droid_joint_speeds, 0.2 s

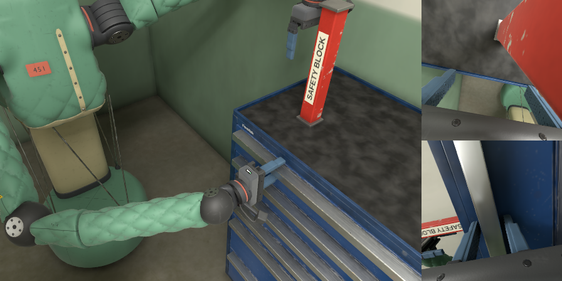R joints 57 3 -58 74 122 -35 21, 836 370 189, 0 100 4, 0 4 -100, 38. L joints 143 69 -127 98 108 -101 25, 690 569 418, 0 0 -100, 0 -100 0, 110. Torso joints 548. Camera 1261 -144 848, -62 43 -66, 57 82 0

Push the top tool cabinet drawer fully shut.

[0.00, -0.05, 0.00, -0.04, -0.02, 0.01, 0.00, 0.66, 0.00, 0.00, 0.00, 0.00, 0.00, 0.00, 0.00, 0.00, 0.000]
